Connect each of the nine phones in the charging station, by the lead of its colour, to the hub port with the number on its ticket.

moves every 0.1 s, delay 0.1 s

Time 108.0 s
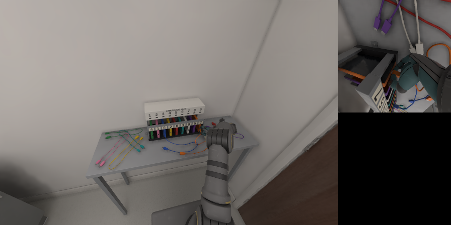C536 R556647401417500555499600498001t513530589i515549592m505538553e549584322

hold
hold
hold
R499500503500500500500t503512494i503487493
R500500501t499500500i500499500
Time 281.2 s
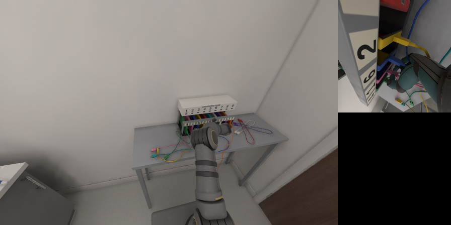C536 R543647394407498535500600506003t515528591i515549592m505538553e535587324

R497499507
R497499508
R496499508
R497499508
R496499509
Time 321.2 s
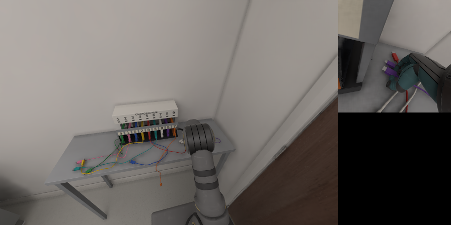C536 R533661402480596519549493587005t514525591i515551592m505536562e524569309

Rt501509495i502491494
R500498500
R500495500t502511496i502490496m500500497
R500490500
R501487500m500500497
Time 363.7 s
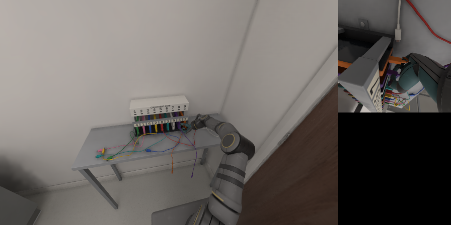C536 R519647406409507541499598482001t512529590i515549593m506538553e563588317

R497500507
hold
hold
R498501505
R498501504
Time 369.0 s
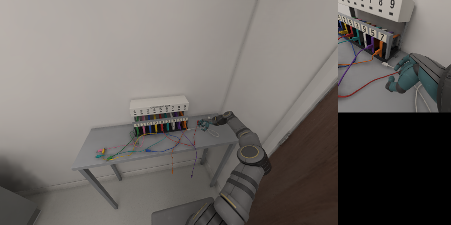C536 R558646400450585481464500593011t514523590i514556591m506536562e579597310

B537500500
B539500500
B529500500
hold
hold
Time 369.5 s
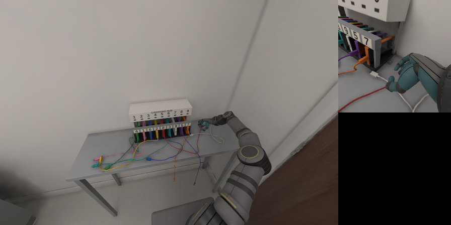C536 R558647399451585481464501593011t514523590i514556591m506536562e579597307

hold
hold
hold
hold
hold
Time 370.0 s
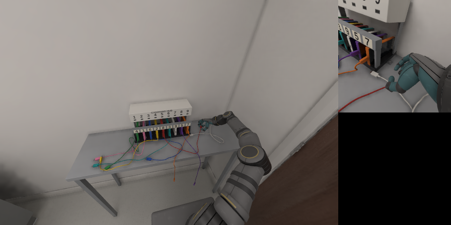C536 R558646400450585481464500593011t514523590i514556591m506536562e579597309

R493504498500502500500
R486510497500503500500
R477517494500505500500
R473521493500506500500
R471522493500507500500
R473522494500507500500
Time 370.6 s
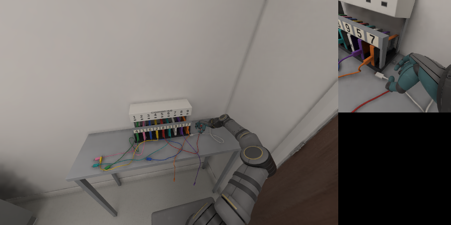C536 R550652398449585484470500595011t514523590i514556591m506536562e581594305

R481520496
R490517498
R497513499
R499511500
R500508500
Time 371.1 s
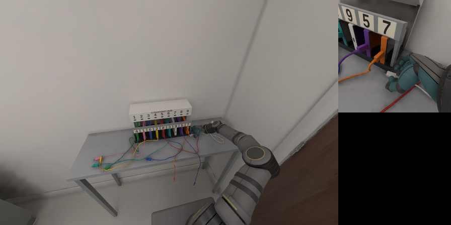C536 R544660396448585487475500597011t514523590i514556591m506536562e581594305

R500506500
hold
hold
Rt500502500i500498500
Rt500504500i501496500
hold
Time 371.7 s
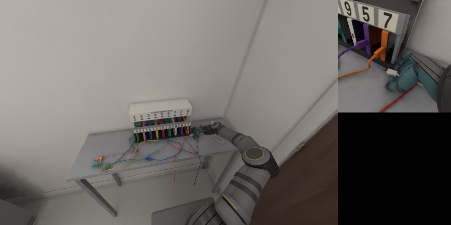C536 R544662396449585487475500597009t515524590i515555591m506536562e581595305

Rt500504500i501496500
Ri500496500
Ri500496501
Rt499502500i500496500
Rt499500499i500499499
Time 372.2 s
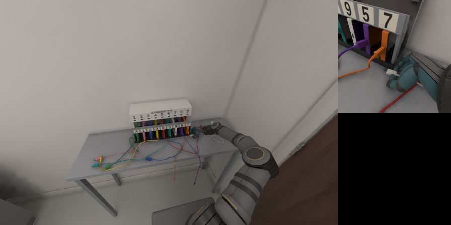C536 R544662397449585487475500597003t515527590i515550592m506536562e581595305

Rt500504498i501495497m500500498
Rt501508496i502492495m500500497
Rt501509496
R501498500t501510496i502490496m500500497
R501495499t500507497i500493497m500500497
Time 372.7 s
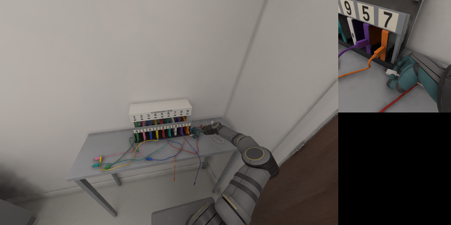C536 R544662396449585486475500597002t515528590i517549591m506536559e581595305

R502491498t500504499i499496499
R503487496i499496498m500500497
R506484494
R508482493m500500497
R507483493
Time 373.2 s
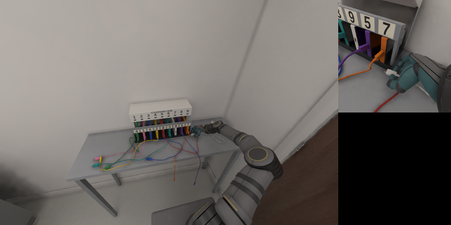C536 R546657394449585487475500597002t515527590i516549592m506537555e582592302

R506486495
R503492497
Rm500501499
hold
hold
R501497499497502501500t501506497i501494496
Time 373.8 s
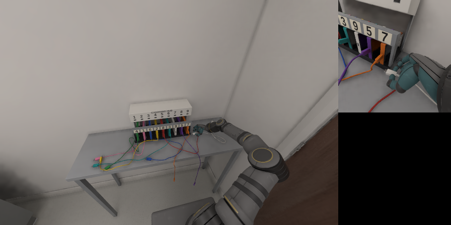C536 R547653393449585487475500597003t515527590i516549592m506537553e582590300

R502493498494505503500t501507497i501493496
R504487497488510506500t501508497i501492496
R505483496484514508500
R505480494479517510500
R504480493476519512500
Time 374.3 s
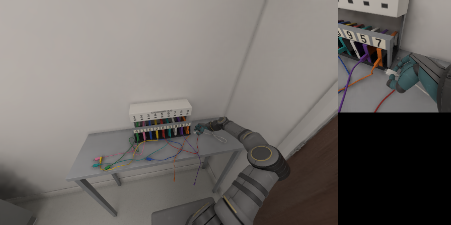C536 R549647391439577480489516598003t515528590i515549592m506537553e579585300

R499481492475520513500
R496484492474521514500
R492487491474521514500
R489489491474521515500
R488490491474521515500
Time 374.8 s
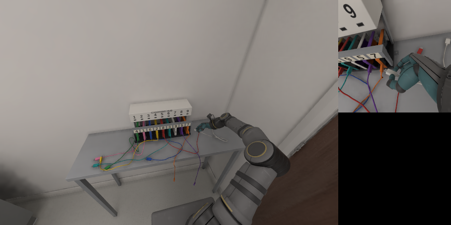C536 R546640387418553478511553584003t515528590i515549592m506537553e575579300

R487490490474521515500e495492496
R487490490474521515500
R486490490474521515500
R484492491475521515500
R480494493475520515500
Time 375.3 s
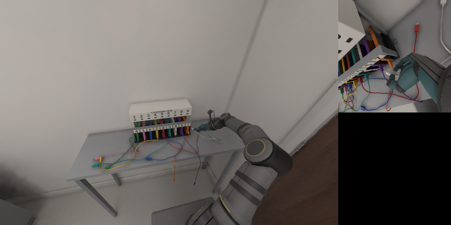C536 R540635383404525492518584551003t515528590i515549592m506537553e572575298

R477496494476520515500
R474497495477520516500
R472497495477520516500
R471498495477520516500
R471499495478519515500
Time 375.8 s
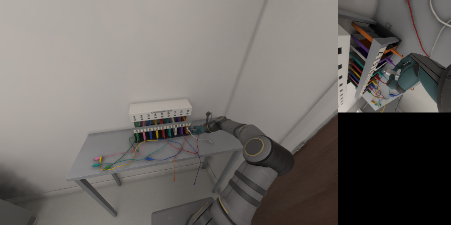C536 R528632382402503517505599514003t515528590i515549592m506537553e569571297

R470503496480517514500
R471508497485514511500
R472515498489510508500
R477522499494506504500e505508507
R483526499497502502500
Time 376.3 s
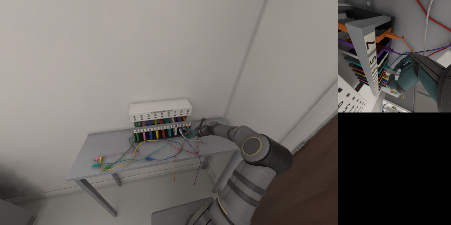C536 R516636381407494537490599492003t515528590i515549592m506537553e567571298

R491527500
R496524500
R499519500
R500513500
hold
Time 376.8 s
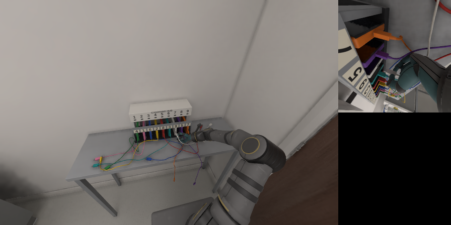C536 R514646381407493537489599491003t515528590i515549592m506537553e570576301

hold
hold
R500500500
hold
hold
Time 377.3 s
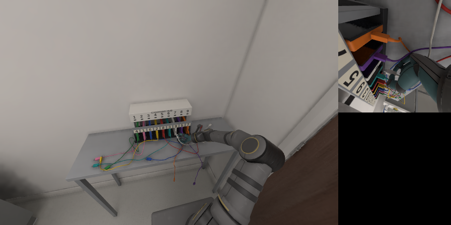C536 R514647381407494537490599491003t515528590i515549592m506537553e571576302

hold
hold
R500500501
R500500503500500499500
R499500506501500497500
